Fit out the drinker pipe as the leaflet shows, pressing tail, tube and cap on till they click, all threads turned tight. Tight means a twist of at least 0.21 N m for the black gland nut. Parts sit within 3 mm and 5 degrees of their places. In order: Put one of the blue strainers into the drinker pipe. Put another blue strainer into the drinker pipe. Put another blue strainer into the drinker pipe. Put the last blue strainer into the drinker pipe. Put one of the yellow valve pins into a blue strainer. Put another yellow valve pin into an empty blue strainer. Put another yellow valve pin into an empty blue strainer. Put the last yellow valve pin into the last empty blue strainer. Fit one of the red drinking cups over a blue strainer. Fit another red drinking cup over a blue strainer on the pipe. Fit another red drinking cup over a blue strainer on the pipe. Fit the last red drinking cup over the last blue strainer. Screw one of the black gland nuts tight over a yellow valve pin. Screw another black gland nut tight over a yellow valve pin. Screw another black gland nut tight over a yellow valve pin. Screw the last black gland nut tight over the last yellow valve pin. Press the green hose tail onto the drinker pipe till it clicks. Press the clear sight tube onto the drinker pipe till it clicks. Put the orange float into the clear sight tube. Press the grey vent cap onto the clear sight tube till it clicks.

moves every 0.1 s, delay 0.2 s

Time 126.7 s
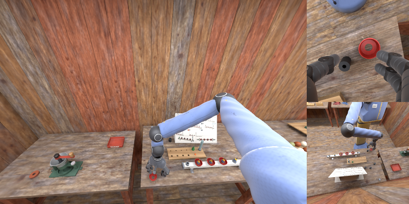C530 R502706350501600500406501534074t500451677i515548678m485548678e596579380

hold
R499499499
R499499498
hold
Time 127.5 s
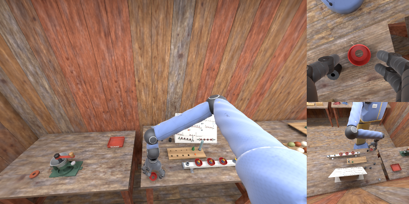C530 R497710349500600500407500536074t500451677i515548678m485548678e591583381

hold
hold
R498505499t500505500i500495500m500495500
R497511499
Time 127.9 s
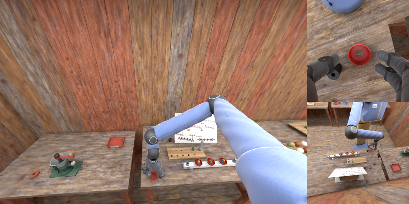C530 R497710349500600500407500536074t500451677i515548678m485548678e591583381

R498514499t500505500i500495500m500495500
R499513499t500505500i500495500m500495500
R500513499t500505500i500495500m500495500
R500511499t500505500i500495500m500495500
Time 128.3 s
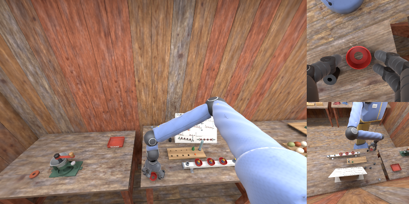C530 R497715349500600500407500536065t500456677i515543678m485543678e590586381

R499506499t500506500i500495500m500495500
Rt500506500i500495500m500495500
Rt500506500i500495500m500495500
Rt500506500i500495500m500495500
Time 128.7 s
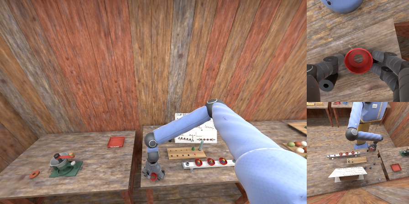C530 R497719349500600500407500536053t500462677i515538678m485538678e590589380

Rt500500499i500499500m500499500
Rt500504498i500498499m500497499
Rt500505498i500497499m500496499
hold
hold
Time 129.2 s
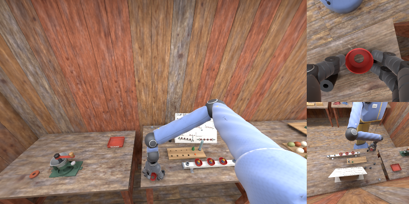C530 R497719349500600500407500536049t500465677i515536678m485536678e590589380

R500493498e500493501
R501484498
R504471500
R511462500
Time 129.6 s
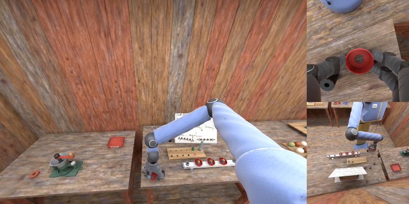C530 R497717349500600500407500536048t500466676i515536678m485536678e590589380

R524457502e532467494
R537459504
R548466506
R556475506
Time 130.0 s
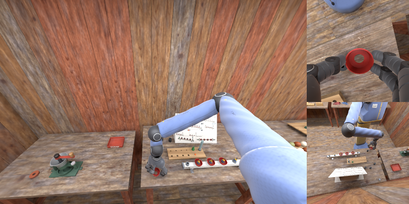C530 R507699351500600501407499536048t500466676i515536678m485536678e603574378

R560483507e570485464
R561488507e568488459
R561491507e564489455
R560491507e564492451
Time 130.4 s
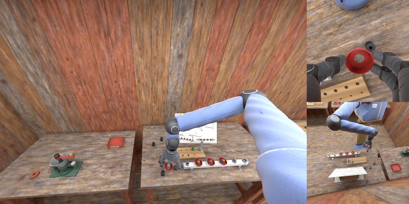C530 R528693354500600501407499536048t500466676i515536678m485536678e624569369

R560490508e560493447
R561491507e556495444
R561491507e551497442
R561491507e546498440
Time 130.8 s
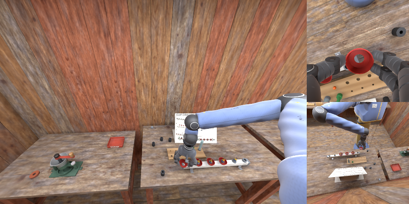C530 R555689358500600500407500536048t500466676i515536678m485536678e651565349

R561491507e542500440
R560490508e536501442
R561490508e531503443
R561490508e527504446
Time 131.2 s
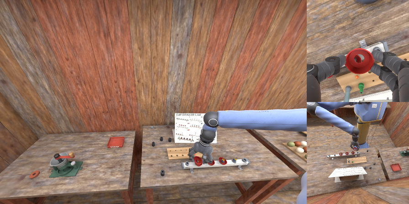C530 R584685363500600500407500536048t500466676i515536678m485536678e675563318

R561491507e522505449
R561491507500500499500
R560491508
R561491508
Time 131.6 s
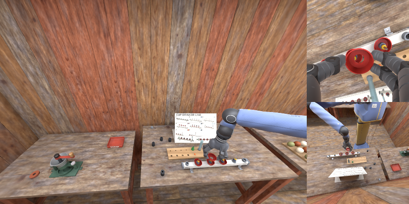C530 R611681368500600500407500535048t500466676i515536678m485536678e685565296

R561491508
R561492508
R559498507
R557506507e502506483
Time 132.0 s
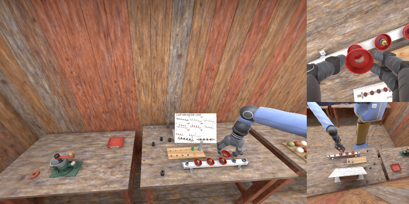C530 R634678371500600500406500535048t500466676i515536678m485536678e689567284

R546515506
R533522505
R518523501
R506518500
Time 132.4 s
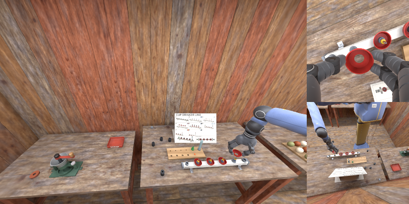C530 R658684375500600500407500536048t500466676i515536678m485536678e690569277

R500509500
hold
hold
hold
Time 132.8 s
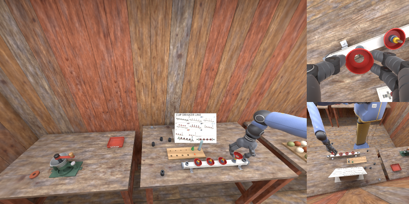C530 R660690375501600500407501536048t500466676i515536678m485536678e690568278

hold
hold
R498498499
R497498499
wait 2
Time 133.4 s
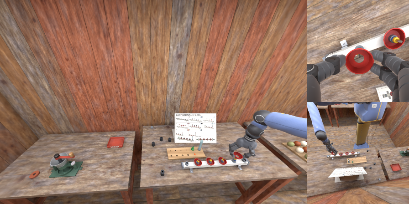C530 R660690376501600500407501536048t500466676i515536678m485536678e690568278

hold
R500502499501500501500
R500506499502500502500
R500512498
R499517498
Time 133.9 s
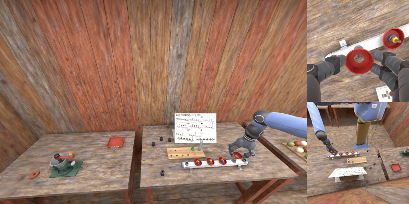C530 R660691376500600501407499536048t500466676i515536678m485536678e691568277

R499519499
R499518499
R500513498
R500507498
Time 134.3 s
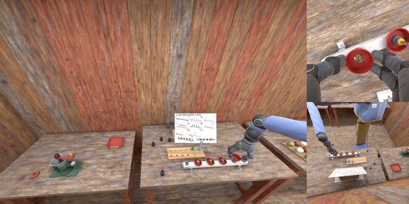C530 R660699376499600502407498535048t500466676i515536678m485536678e690568280

R499507499
R499509498
R499506499
R499501499
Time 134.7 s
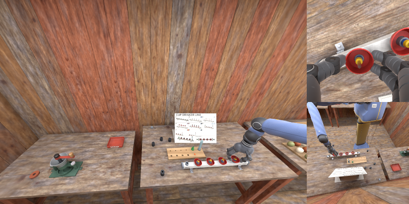C530 R660704376499600502407498536048t500466676i515536678m485536678e689568282

hold
hold
hold
Rt500503500
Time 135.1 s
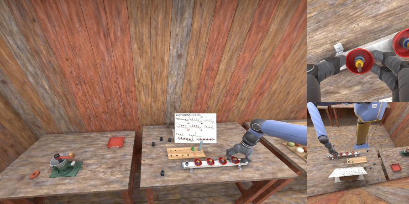C530 R660705376499600502407498536048t500466676i515536678m485536678e689568282

R499497499t500501500i500499500m500499500
Rt500499500i500501500m500501500
R499496499t500498500i500503500m500503500
R499492499t500497500i500504500m500504500
R499486499t500496500i500505500m500505500
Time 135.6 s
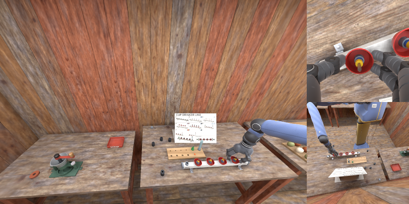C530 R660705376499600502407498536049t500465677i515536678m485537678e689568282

R498479498500497500500t500493500
R495474498500494500500
R485470497500488500500
R472468496500483500500
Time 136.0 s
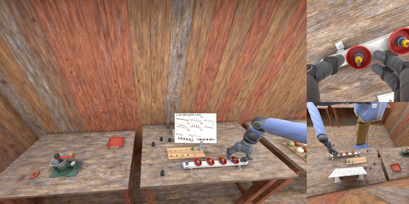C530 R660700376499600502406498534059t500460677i515541678m485541678e690568279

R456472495500478499500e498500506
R444480493499475499500e496501516
R437488493499474499500
R435495492499474500500
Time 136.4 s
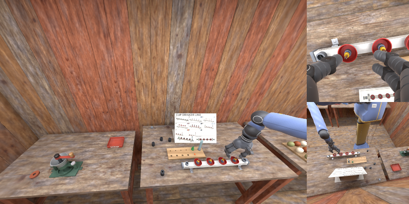C530 R645687374499600503400499506063t500456676i515542678m485542678e690568280

R435499491499474500500
R435500491499474500500
R435499491500474501500
R435499491500473501500
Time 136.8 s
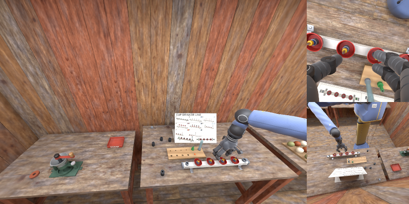C530 R622685371500600502404501472063t500456676i515542678m485542678e687566291

R435499491500473500500
R435500492499474500500
R435500492499474500500
R435499492500474500500
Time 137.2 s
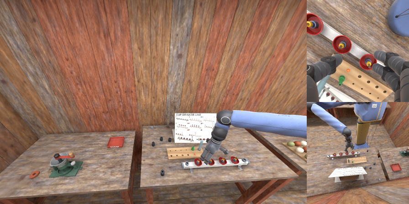C530 R591685366500600502425501433063t500456676i515542678m485542678e676566316

R436499491500474501500e460484557
R436499491499474501500e454482559
R434498492499473500500e449489558
R433500491499473500500e446499554
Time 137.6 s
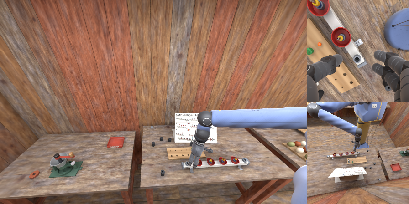C530 R567686363500600501451501413063t500456676i515542678m485542678e664565334

R435502492500474501500e445501548
R437506492500474501500
R442516492500474500500
R448526493500475500500
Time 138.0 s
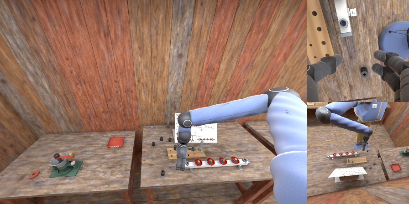C530 R540686359501600501490501401063t500456676i515542678m485542678e638561359

R461534495500478501500e460523521
R475537496500480501500
R489531497500485501500
R497522498500491501500
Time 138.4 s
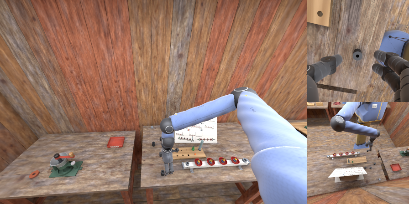C530 R517699356501600500530500405063t500456676i515542678m485542678e611571375

R500511499500496501500
hold
hold
hold
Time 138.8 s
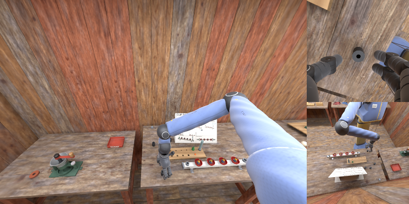C530 R515707356500600500541500409063t500456676i515542678m485542678e609575375

R499506500t500505500i500495500m500495500
R499513501
R500516500t500505500i500495500m500495500
R500514500t500505500i500495500m500495500
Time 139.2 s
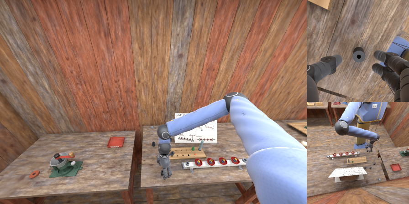C530 R515709356500600500541500409062t500457677i515541678m485541678e610576375

R500508499t500505500i500495500m500495500
Rt500505500i500495500m500495500
Rt500505500i500495500m500495500
R499499498t500505500i500495500m500495500
